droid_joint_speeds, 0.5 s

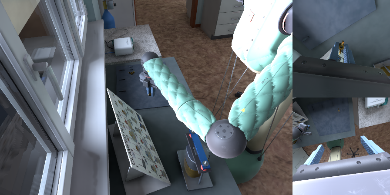R joints 100 60 -68 114 108 -115 59, 633 -335 609, 0 0 -100, 0 -100 0, 110. L joints 67 34 -83 112 69 -91 119, 664 32 135, 1 0 -100, -68 73 -1, 16. Torso joints 765. Camera 792 831 882, -9 -72 -69, -99 17 -4

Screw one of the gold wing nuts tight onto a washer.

[0.00, 0.00, 0.00, 0.00, 0.00, 0.00, -0.01, 0.00, -0.05, 0.45, 0.12, 0.29, 0.06, -0.01, 0.42, 1.00, 0.001]
